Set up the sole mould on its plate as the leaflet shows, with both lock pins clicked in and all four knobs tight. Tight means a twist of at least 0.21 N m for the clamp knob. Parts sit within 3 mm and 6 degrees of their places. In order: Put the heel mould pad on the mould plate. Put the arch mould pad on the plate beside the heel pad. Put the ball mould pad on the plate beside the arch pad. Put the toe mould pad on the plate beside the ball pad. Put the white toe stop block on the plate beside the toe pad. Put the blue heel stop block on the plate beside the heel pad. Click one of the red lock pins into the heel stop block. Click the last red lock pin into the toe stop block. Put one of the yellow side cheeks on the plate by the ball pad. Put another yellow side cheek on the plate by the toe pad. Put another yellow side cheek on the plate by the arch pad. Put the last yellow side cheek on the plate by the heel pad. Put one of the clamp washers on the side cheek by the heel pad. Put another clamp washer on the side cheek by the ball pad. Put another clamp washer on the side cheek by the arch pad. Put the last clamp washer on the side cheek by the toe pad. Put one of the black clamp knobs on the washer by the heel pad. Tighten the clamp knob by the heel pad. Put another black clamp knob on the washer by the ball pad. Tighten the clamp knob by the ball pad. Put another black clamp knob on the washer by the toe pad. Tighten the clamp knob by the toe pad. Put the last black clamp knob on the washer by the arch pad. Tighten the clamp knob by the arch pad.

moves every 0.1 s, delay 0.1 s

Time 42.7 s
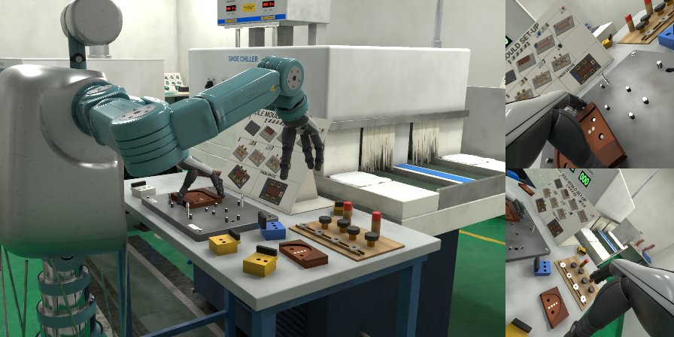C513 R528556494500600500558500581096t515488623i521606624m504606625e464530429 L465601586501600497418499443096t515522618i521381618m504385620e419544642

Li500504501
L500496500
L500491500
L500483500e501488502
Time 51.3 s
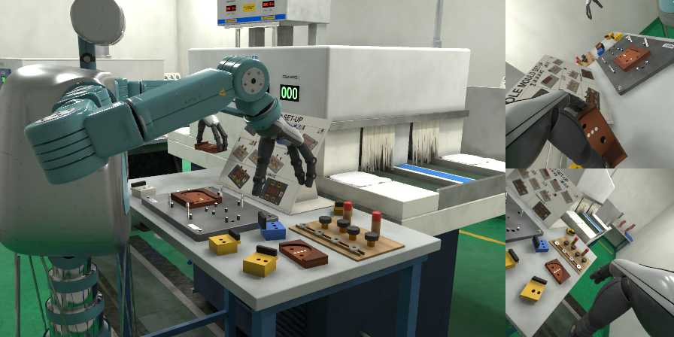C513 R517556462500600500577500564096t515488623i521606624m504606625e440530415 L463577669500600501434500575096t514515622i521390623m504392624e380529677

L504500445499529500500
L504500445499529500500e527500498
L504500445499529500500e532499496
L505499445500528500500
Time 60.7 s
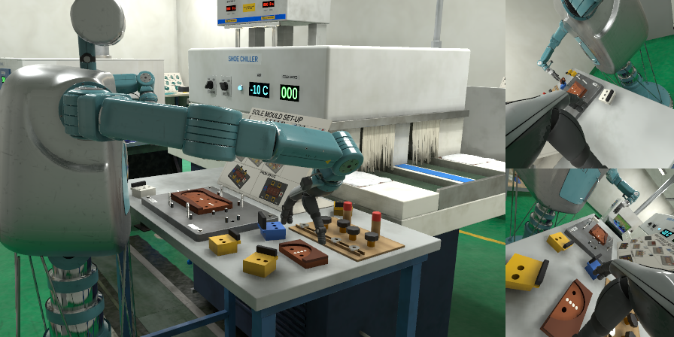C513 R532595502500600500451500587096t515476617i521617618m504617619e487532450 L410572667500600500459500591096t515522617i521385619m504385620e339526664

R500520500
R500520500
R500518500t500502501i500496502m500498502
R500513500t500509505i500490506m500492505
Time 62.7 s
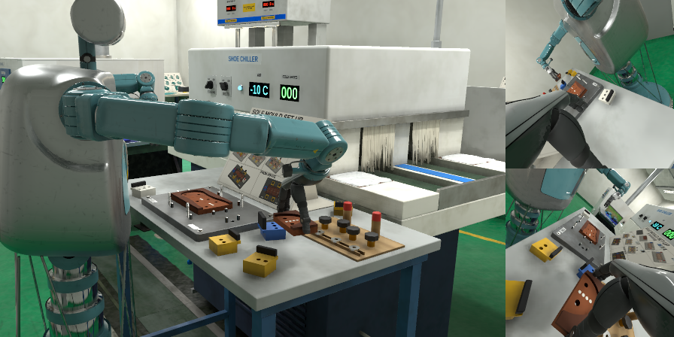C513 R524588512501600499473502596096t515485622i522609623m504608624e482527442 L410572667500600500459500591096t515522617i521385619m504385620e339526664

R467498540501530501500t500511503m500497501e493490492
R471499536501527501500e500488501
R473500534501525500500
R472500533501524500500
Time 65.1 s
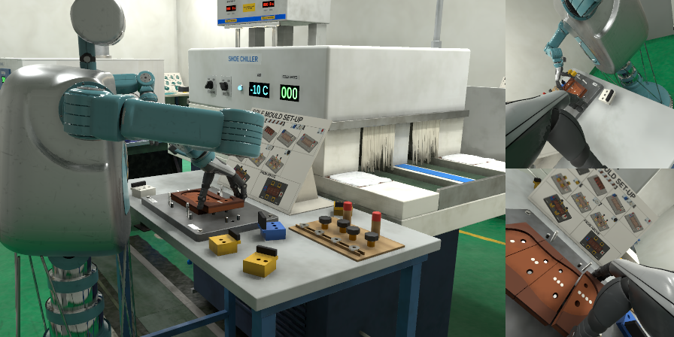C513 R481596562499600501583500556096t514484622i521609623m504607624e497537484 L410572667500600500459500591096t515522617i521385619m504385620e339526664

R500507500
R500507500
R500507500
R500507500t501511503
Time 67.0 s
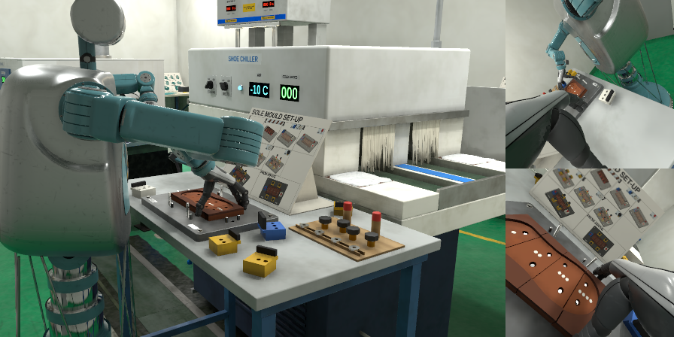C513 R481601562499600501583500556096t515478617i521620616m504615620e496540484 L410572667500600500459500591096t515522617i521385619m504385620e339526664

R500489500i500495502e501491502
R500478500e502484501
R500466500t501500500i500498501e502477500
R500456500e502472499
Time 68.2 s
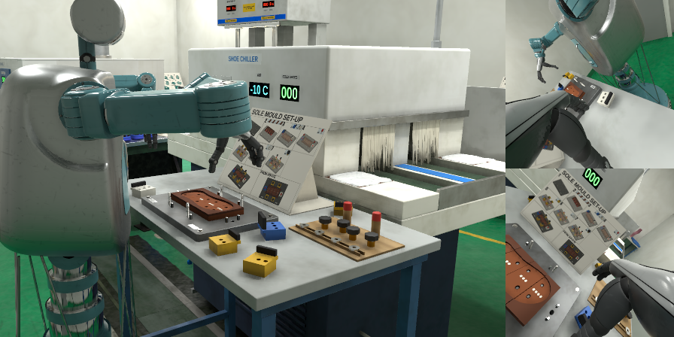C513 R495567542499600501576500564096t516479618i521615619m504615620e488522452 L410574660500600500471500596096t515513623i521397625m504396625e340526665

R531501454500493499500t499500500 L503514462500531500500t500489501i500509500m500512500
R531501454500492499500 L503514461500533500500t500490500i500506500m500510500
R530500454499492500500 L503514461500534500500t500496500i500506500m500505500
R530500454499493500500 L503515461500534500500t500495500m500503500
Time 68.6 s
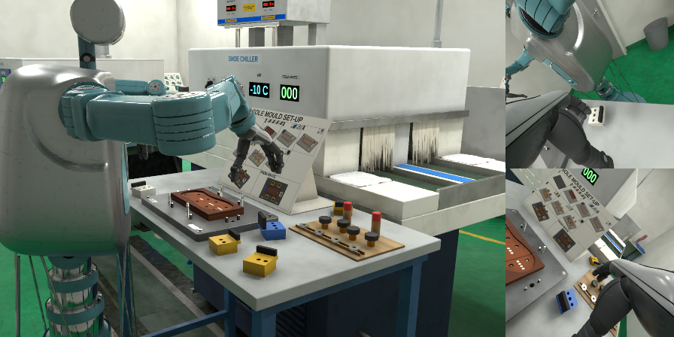C513 R508567522499600501569500573096t515479618i521615619m504615620e474525434 L412580644500600500518500598078t515500624i521407625m504408625e351526671

R530500454499493499500 L503515461500534500500t500495501i500504501
R530501454499492499500 L503515461499533500500t500498500i500501500
R529501455499493500500 L503515463499528500500t500498500i500502500m500501500
R528503458500494500500 L503516468500521500500t500495500i500504500m500502500
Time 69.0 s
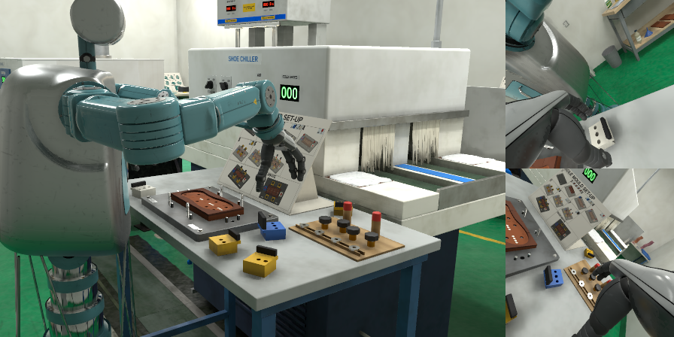C513 R521568503500600500561500579096t515479618i521615619m504615620e465526426 L413587628500600500561500579072t515497625i521410625m504409625e370530676

R521508468 L502516479500512500500t500500499i500499500m499500500
R513512479 L501514490t500501500e513503501
R506510490 L500509497m500499500e504500500
Le501499500
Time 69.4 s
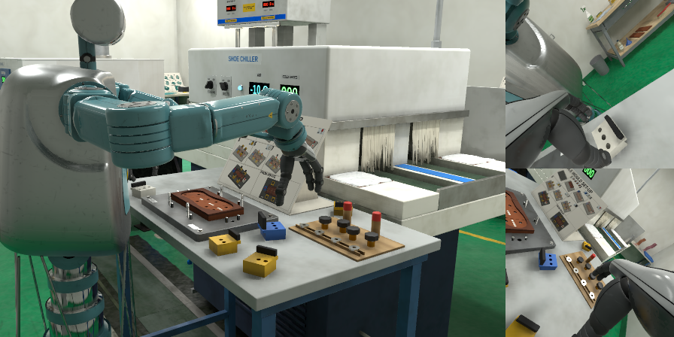C513 R528571493500600501558500581096t515479618i521615619m504615620e463527425 L414592622500600500569500572072t515497624i521410625m504410625e378532677

hold
hold
hold
hold
L499505500
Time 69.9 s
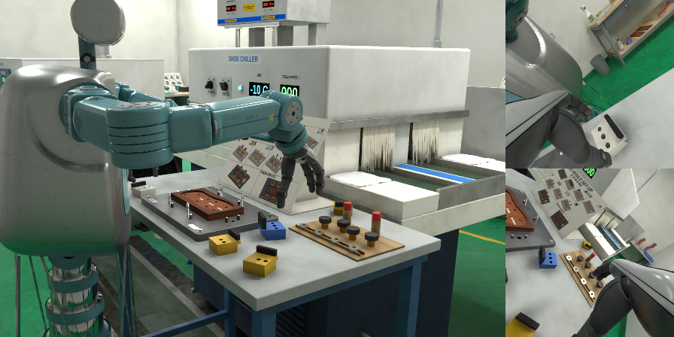C513 R528572493500600500558500581096t515479618i521615619m504615620e463527425 L414592622500600500569500573072t515497625i521410625m504410625e378532677

L499510500500499500500
L499516500
L500519500500499500500
L500520500
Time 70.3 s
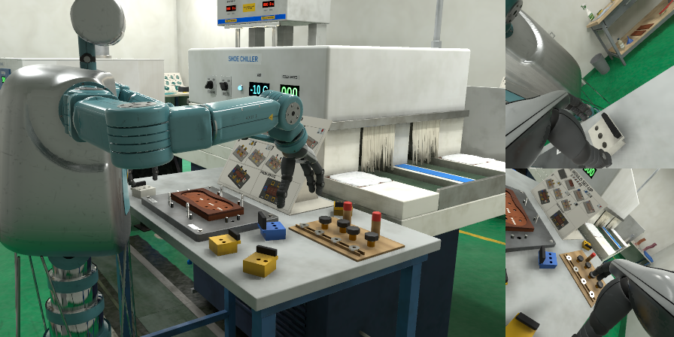C513 R528572493500600500558500581096t515479618i521615619m504615620e463527425 L414597622500600500568500573072t515497625i521410625m504410625e378534677

L500518500t500498500i500502500m500503500
L500513500t500492500i500508500m500508500
L500509500t500489500i500512500m500512500
Lt500489500i500511500m500512500
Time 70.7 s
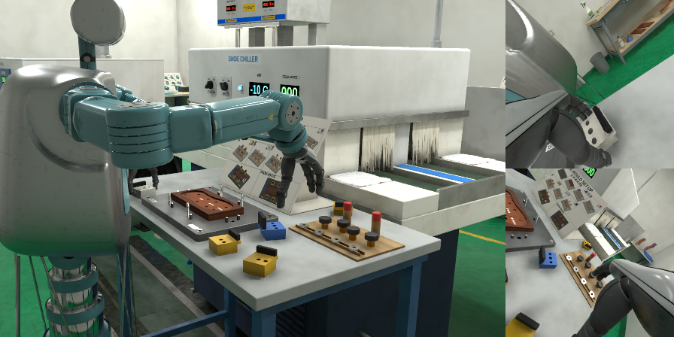C513 R528572494500600500558500581096t515479618i521615619m504615620e463527425 L414604622500600500568500574064t515493625i521414625m504414625e380536677

Lt500490500i500512500m500512500
Lt500501500i501500500m500500499
Lt500495499i500502499m500500499
Lt500489499i500504499m500501499
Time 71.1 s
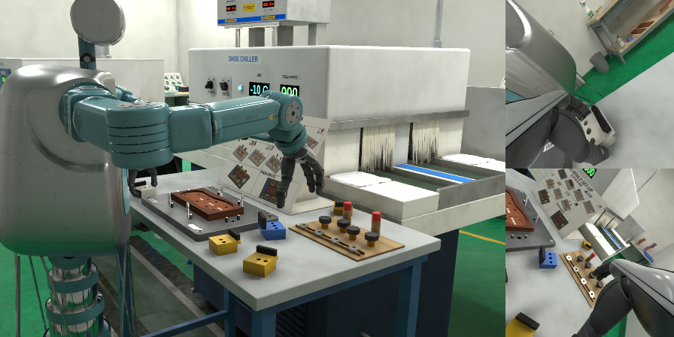C513 R528572493500600500558500581096t515479618i521615619m504615620e463527425 L414605622500600500568500574054t515489625i521421626m504420625e380536677

Lt501486498i500507499m500503499
L500498500
L500490500t501486498i500509499m500506499
L500479500t501487499i500510499
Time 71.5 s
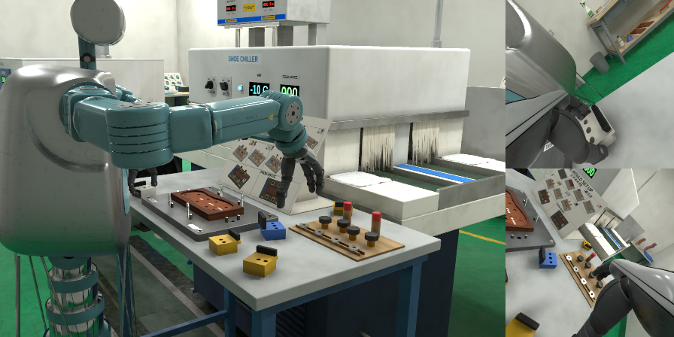C513 R528572494500600500558500581096t515479618i521615619m504615620e463527425 L414603622500600500568500574051t515487624i521421625m504420625e379535677

L501467499
L504460496
L515464485500501500500
R500500500 L527475473500502500500e545496498
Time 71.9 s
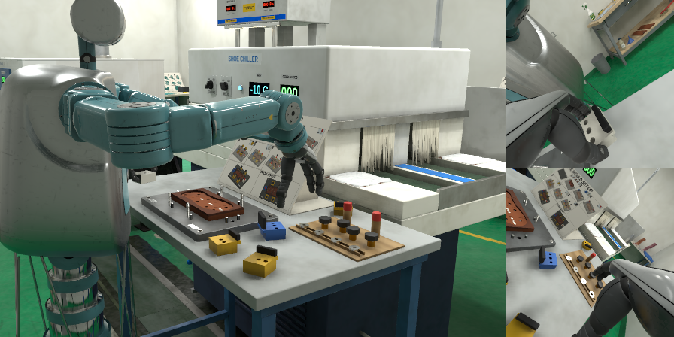C513 R528571494500600500558500581096t515479618i521615619m504615620e463527425 L417589619501600500568499573051t515488624i521422625m504421625e381532677

L535486466500503501500e560499493
L538494463500504501500e564502487
L538499462499504500500e561505481
L537500462499503499500e557502476
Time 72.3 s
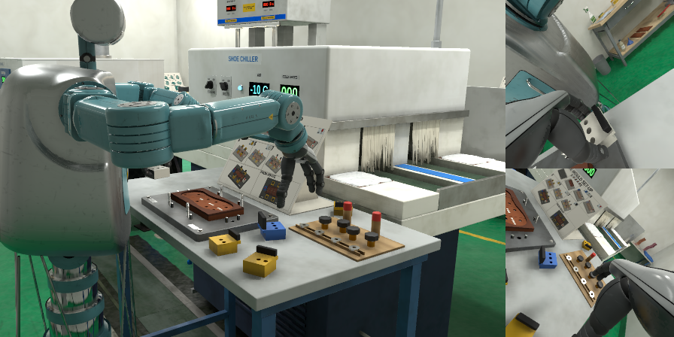C513 R528572494500600500559500581096t515479618i521615619m504615620e463527425 L432585605499600500572500569051t515488624i521422625m504421625e408533672

L537500462500503499500
L538499463500503499500
L538499463499503500500
L538500463499504500500
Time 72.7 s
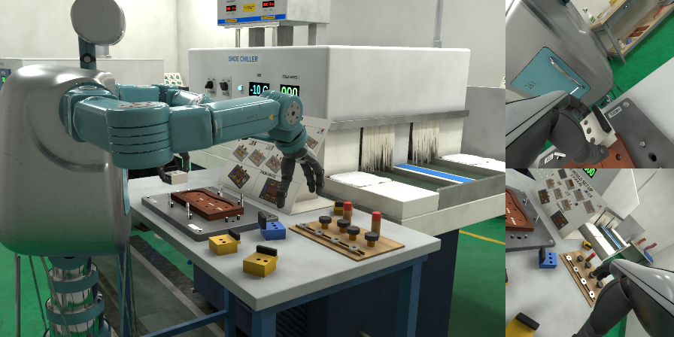C513 R528572494500600500559500581096t515479618i521615619m504615620e463527425 L448585589499600500575501566051t515488624i521422625m504421625e429534660

L538500462500504499500e538500460
L538500462500503499500e534498458
L538500463500503499500e530498456
L538500463500504499500e527500453
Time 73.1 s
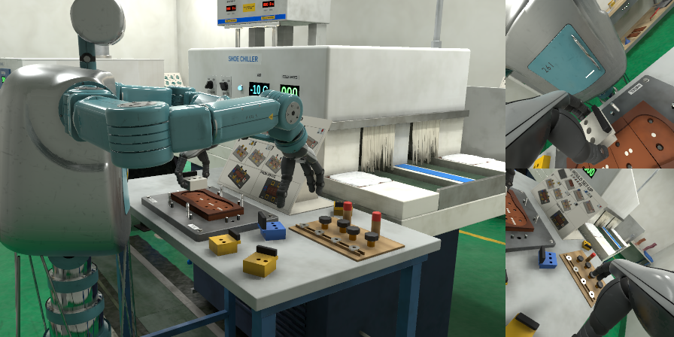C513 R528571494500600500559500581096t515479618i521615619m504615620e463527425 L465585573499600500578501562051t515488624i521422625m504421625e445534641

L538500463500504499500e524501449
L538500463499503499500e520499447
L538503464499503499500e516499443
L535508467500503498500e511501442
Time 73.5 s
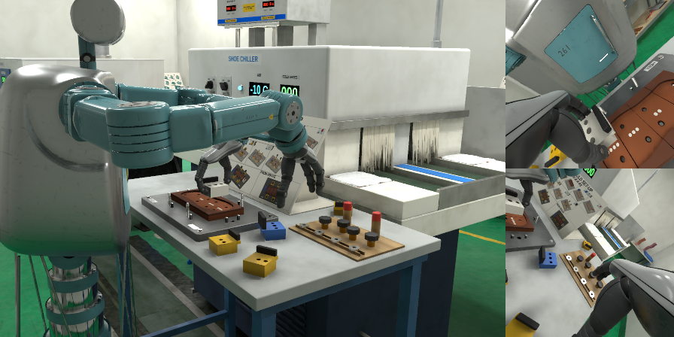C513 R528572494500600500559500581096t515479618i521615619m504615620e463527425 L481586558499600500582501558051t515488624i521422625m504421625e455534618

L527513475
L517516485
L509515494500500499500
L504512499
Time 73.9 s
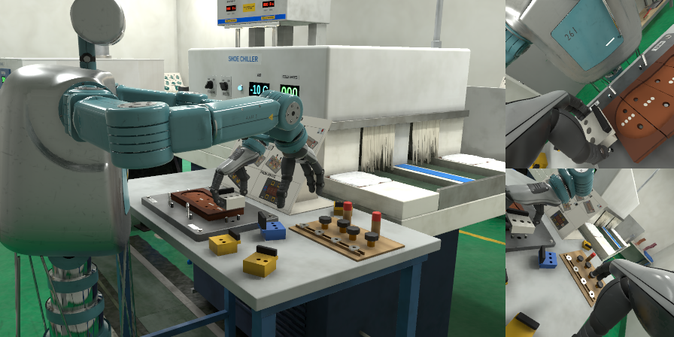C513 R528572494500600500558500581096t515479618i521615619m504615620e463527425 L489591550499600500583501556051t515488624i521422625m504421625e456537602

L501508501
L500505501
L500502501
hold
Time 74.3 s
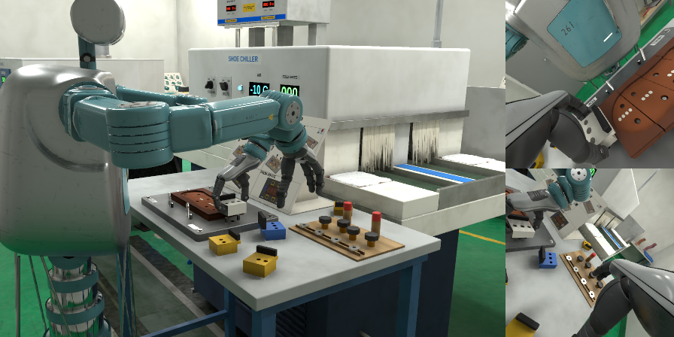C513 R528572494500600500558500581096t515479618i521615619m504615620e463527425 L489594550500600500583500556051t515488624i521422625m504421625e456538602

hold
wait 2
L500502500
L500505499501500500500
L500506499
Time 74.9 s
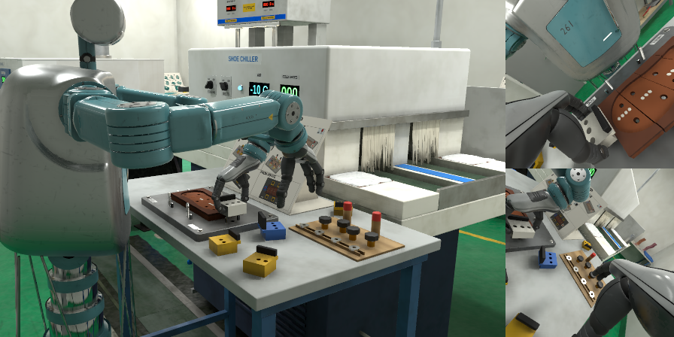C513 R528572494500600500558500581096t515479618i521615619m504615620e463527425 L489595550500600501583500557051t515488624i521422625m504421625e456539601

L500505499
L500505500
L499505500
L500506500
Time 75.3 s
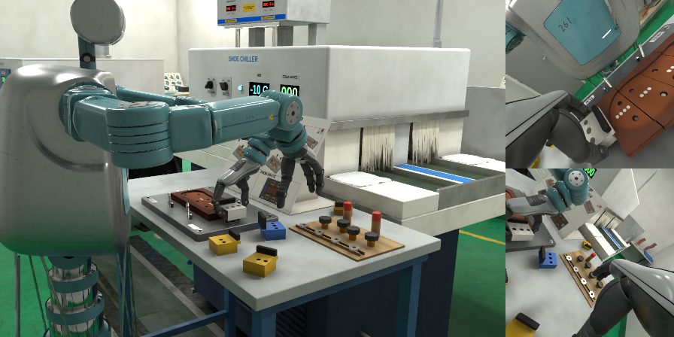C513 R528572494500600500558500581096t515479618i521615619m504615620e463527425 L489598550500600501583500556051t515488624i521422625m504421625e456540600

L500506500
L500505500
L500503500
hold
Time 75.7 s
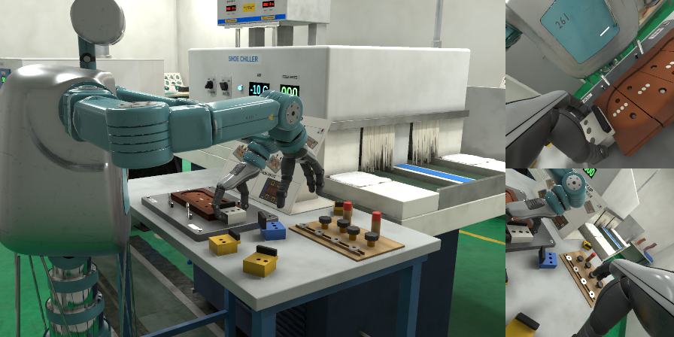C513 R528572494500600500558500581096t515479618i521615619m504615620e463527425 L489600550500600501583500556051t515488624i521422625m504421625e456541600

hold
L500501500t500493500i499504500m500502500
Lt499500500i500500501m500501500
Lt500501500i500499500m500499500
Lt500501500i500498500m500498500
Lt500502500i500498499m500497500
Lt500503500i500497500m500497500
Lt500506500i500492500m500493500
Lt500505500i500493500
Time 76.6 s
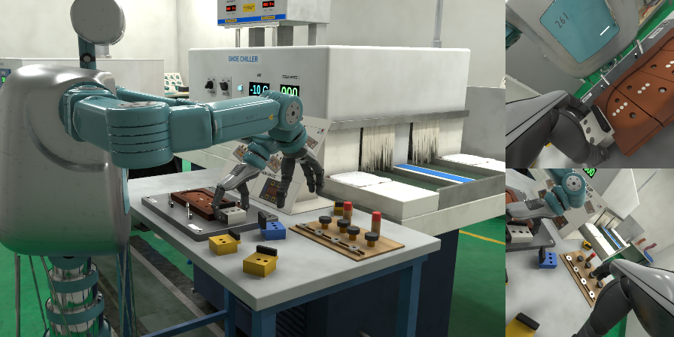C513 R528572494500600500558500581096t515479618i521615619m504615620e463527425 L489600550500600501583500556058t515491625i521418625m504418625e456541600

Lt500503500
Lm500498500
L500498500
L500494500
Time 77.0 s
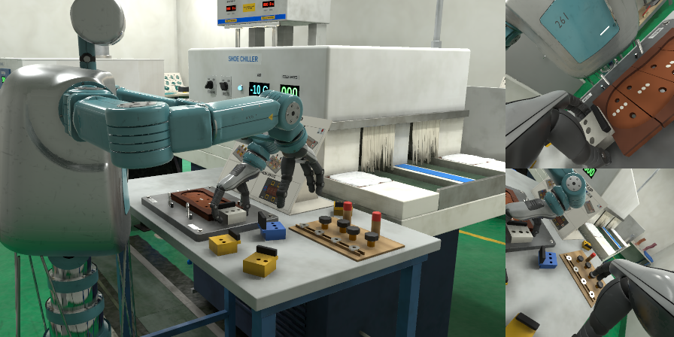C513 R528572494500600500558500581096t515479618i521615619m504615620e463527425 L489600550500600501583500556068t515495625i521412625m504412625e456541600

L500487500
L500479500
L500474500e502483505
L500472500
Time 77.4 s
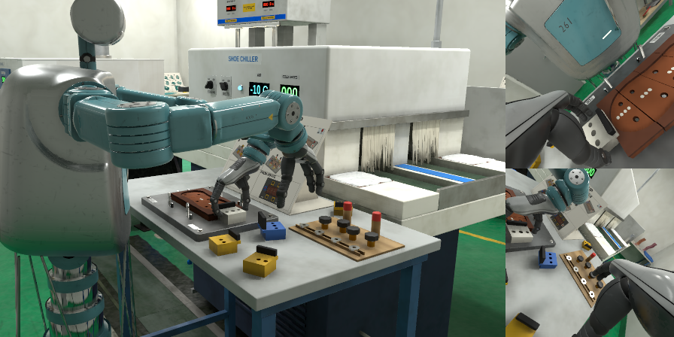C513 R528572494500600500558500581096t515479618i521615619m504615620e463527425 L489593550500600501583499557068t515495625i521412625m504412625e456537602

L500474500
L500479500
L500486500
hold
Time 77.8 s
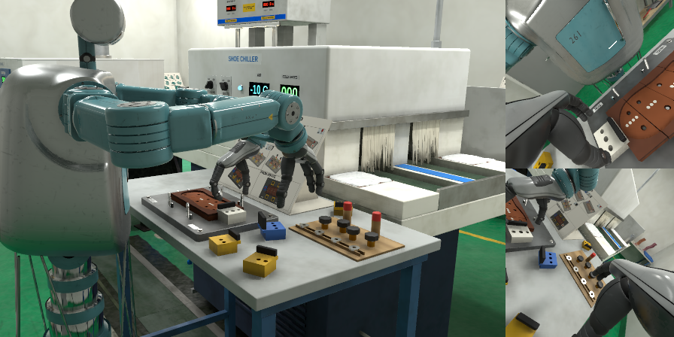C513 R528572494500600500559500581096t515479618i521615619m504615620e463527425 L489583550500600501583499556068t515495625i521412625m504412625e457532603

L500499500
hold
hold
B499501505
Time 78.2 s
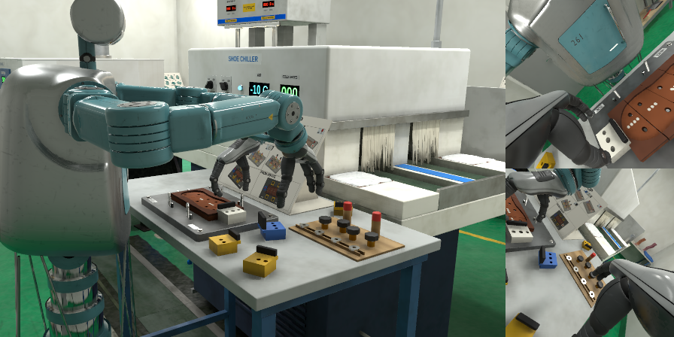C513 R528572494500600500558500581096t515479618i521615619m504615620e463527425 L489583550500600501583500556068t515495625i521412625m504412625e457532603

B496505519
L500500501 B492510536
B489515551
B487517558
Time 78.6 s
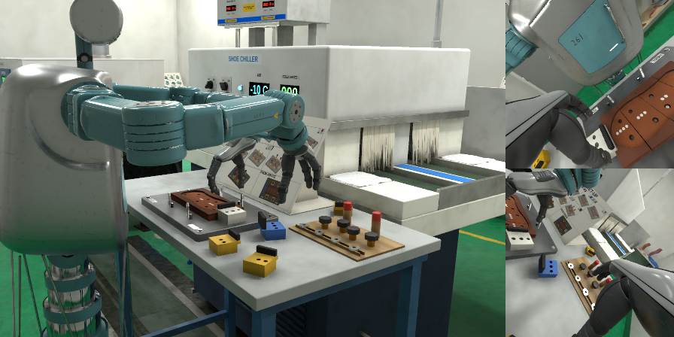C513 R528572510500600501550500587096t515479618i521615619m504615620e469527435 L483583563500600501577500564068t515495625i521412625m504412625e446532612

B487516558
B489513549
B492509535
B496505517
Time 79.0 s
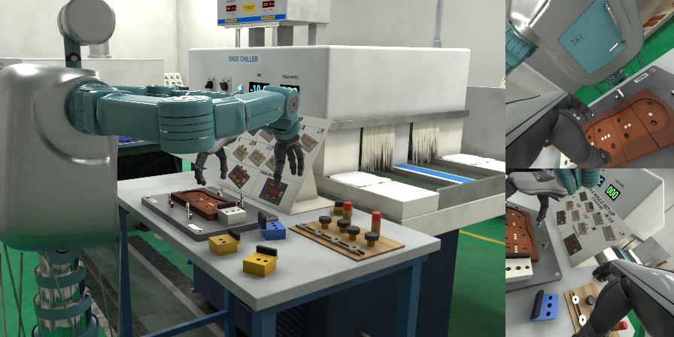C513 R523571536500600500537500593096t515479618i521615619m504615620e477527453 L472583581500600501566500575068t515495625i521412625m504412625e427532624

hold
hold
hold
hold
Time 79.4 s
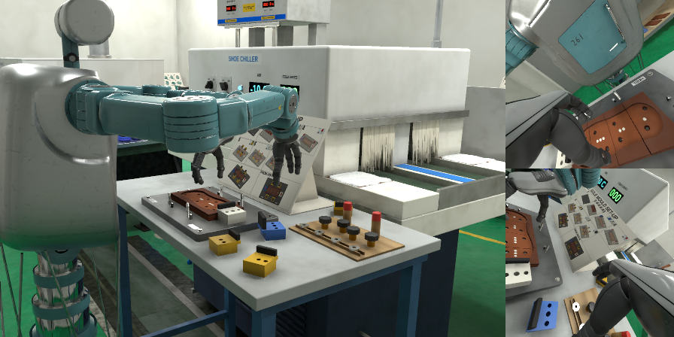C513 R523572537500600500536500593096t515479618i521615619m504615620e477527454 L472583582500600501566500576068t515495625i521412625m504412625e427532625

hold
hold
hold
L499491501
L497480503500498500500
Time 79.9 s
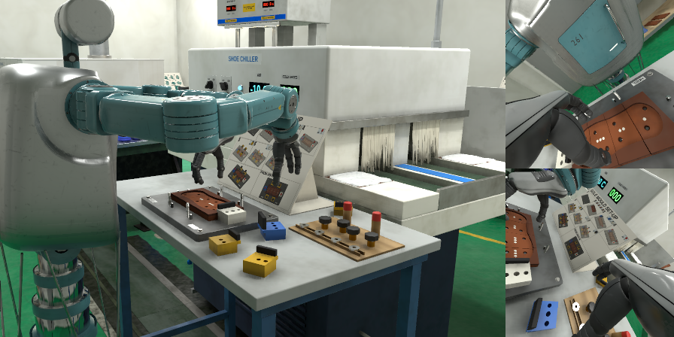C513 R523572537500600500536500593096t515479618i521615619m504615620e478527454 L471582582500600501566500576068t515495625i521412625m504412625e427531625

L491471509500495500500
L484468516500491500500
L476474525500487500500e478488551
L468484532500485500500e469492558
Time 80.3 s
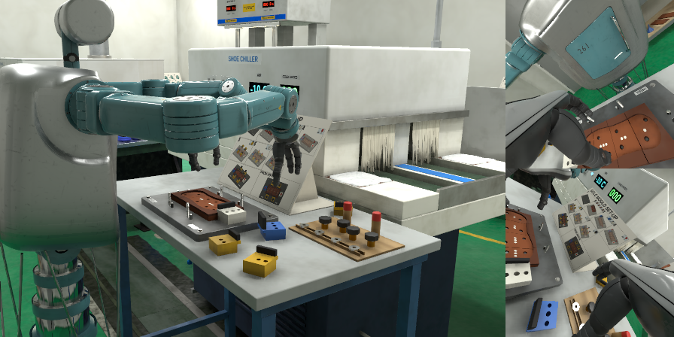C513 R523572537500600500536500593096t515479618i521615619m504615620e477527454 L467570587500600501558499582068t515495625i521412625m504412625e421526640

L463493536499484501500e461498559
L462498537499483501500e457501554
L462500537499483501500e453502548
L463500537499483501500e449502543
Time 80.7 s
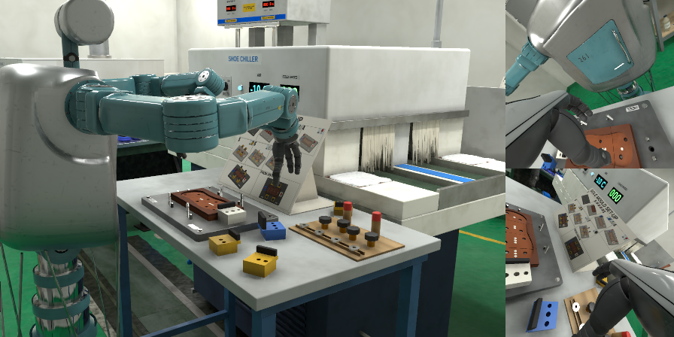C513 R523572537500600500536500593096t515479618i521615619m504615620e477527454 L451567601500600501537499593068t515495625i521412625m504412625e402525663

L463501537500483501500e445502538
L463501537500484501500e445501531
L463500536500484500500e441501526
L463500536500483500500e438501521
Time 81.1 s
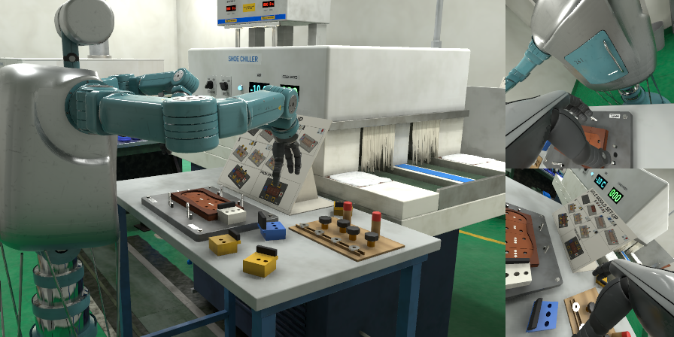C513 R523571537500600501536500593096t515479618i521615619m504615620e477527454 L435567616500600501513499599068t515495625i521412625m504412625e378526676

L463500537500483501500e437501515
R499501500500499500500t500502502i500498502m500498502 L463500537499484501500e436501509
R497508499500493500500t500507505i500492505m500492505 L463500536499484501500e437500503
R493516499500486500500t500510506i500488506m500488505 L463500536500484501500
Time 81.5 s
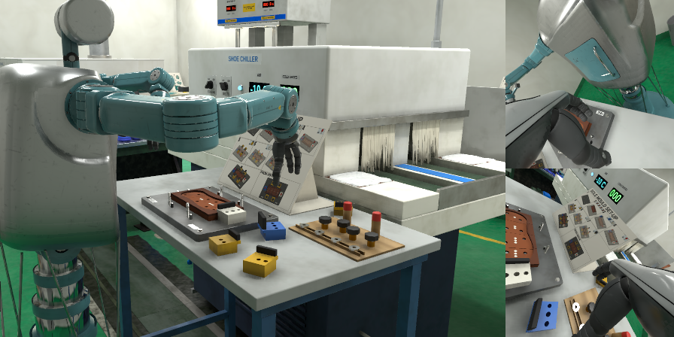C513 R523572537500600501534500594096t515480618i521614619m504614621e477527454 L419567632500600500488500599068t515495625i521412625m504412625e350526680

R491524498500477500500t500511504i500486505m500487503 L463500537500484501500
R489529498500471500500t500513503i500488503m500488501 L463501537500484500500
R488531498500469500500t500510501i500492501m500489500 L464502535500487500500
R489529498500471499500t500506501i500494500m500494500 L467503532500490501500
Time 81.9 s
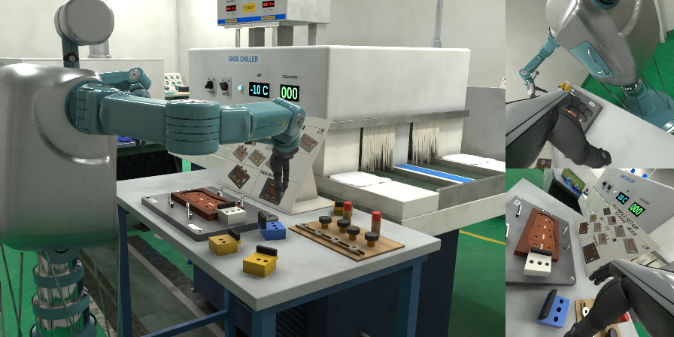C513 R519583536500600500500500600090t515493624i521599625m504599625e479530456 L403568647501600500465501594068t515495625i521412625m504412625e325527674

R494525498499481499500t500501500i500496500m500494500 L476508525
R497519499t500505500i500496500m500496500 L485512515
R499510500i500496500 L493509507501500500500
R500503500500500500500
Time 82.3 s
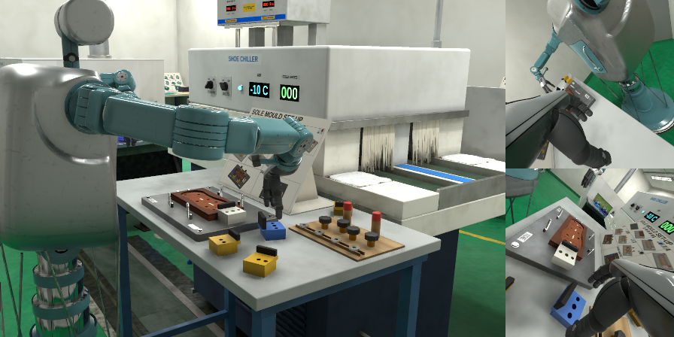C513 R516592536500600500478500597078t515499624i521593625m504592625e481532458 L393571656500600499459501591068t515495625i521412625m504412625e317527670

Rm500498500
R500500500t500506500i500496500m500497500
Rt500501500i501500500m500500501
Rm500501500 L500500500
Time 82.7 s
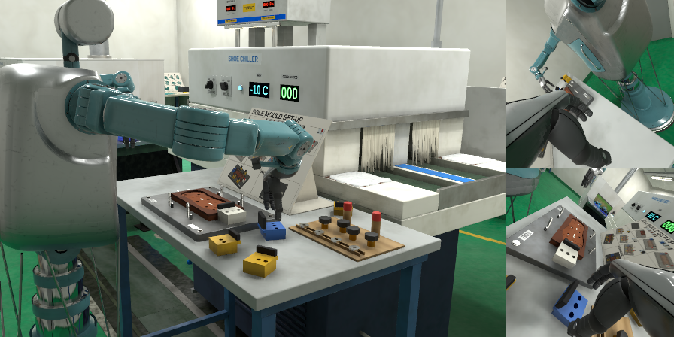C513 R516592536500600500478500597069t515504624i521589625m504589625e481532458 L393572656500600500459500591068t515495625i521412625m504412625e317527670

R500503500i500502500
R500507500
R500513500
R500518500
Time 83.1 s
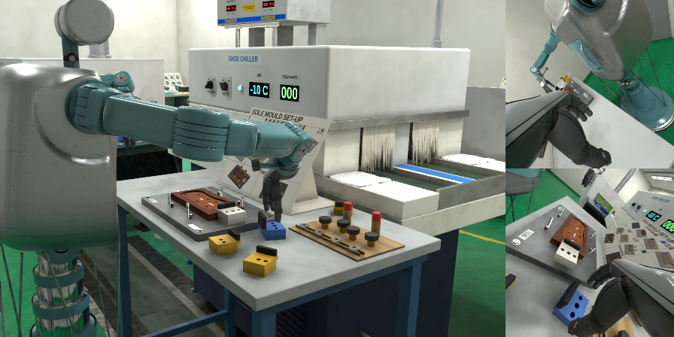C513 R516594536500600500478500597072t515504624i521591625m504590625e481533459 L393572656500600500459500591068t515495625i521412625m504412625e317527670

R500521499
R500520500
R500516500t500506500i500495500m500494500
R500511500t500511500i500489500m500489500
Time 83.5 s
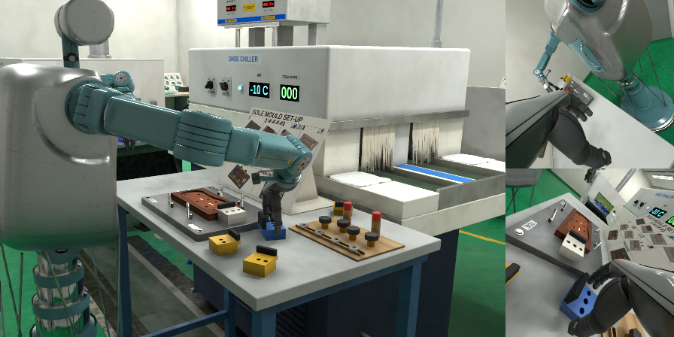C513 R516603536500600500478500597072t515503624i521591625m504590625e482535460 L393572656500600500459500591068t515495625i521412625m504412625e317527670

R500506500t500512500i500488500m500488500
R500502500t500511500i500488500m500488500
Rt500501500i500492500
Rt500503500i500498500m500500499
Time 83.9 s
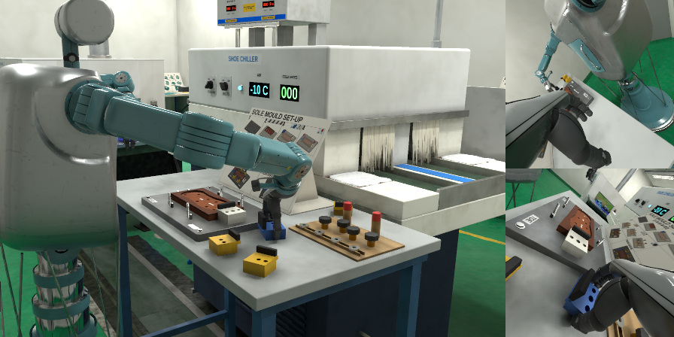C513 R516605536500600500478500597052t515512625i521579626m504579626e482536460 L393572656500600500459500591068t515495625i521412625m504412625e317527670

Rt501510499i500497499m500500499
Rt501516498i500496499m500500499
Ri500494499
R500494501t501514498i500491499m500494499
